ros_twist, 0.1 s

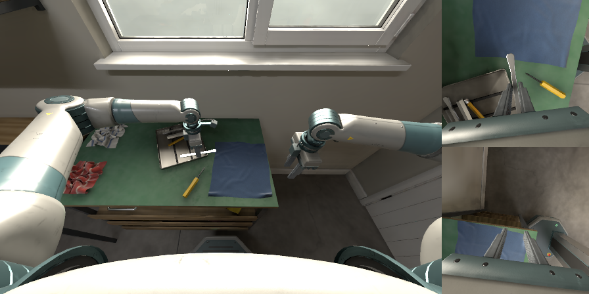R 432 -288 142, 0 0 -100, -100 1 0, 46. L 555 111 92, 0 0 -100, -98 -20 0, 17. Base. Head 0 52. Camera 131 -1 689, 61 0 -79, 0 -100 0

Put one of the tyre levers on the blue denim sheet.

right_twist: {linear: {x: 0.000, y: 0.000, z: 0.000}, angular: {x: 0.00, y: 0.00, z: 0.00}}
right_gripper: {position: 0.046}
left_twist: {linear: {x: -0.061, y: -0.207, z: 0.003}, angular: {x: -0.03, y: 0.01, z: -0.25}}
left_gripper: {position: 0.013}
cmd_vel: {linear: {x: 0.000, y: 0.000}, angular: {z: 0.00}}
head: {pan: 0.00, tilt: 0.00}
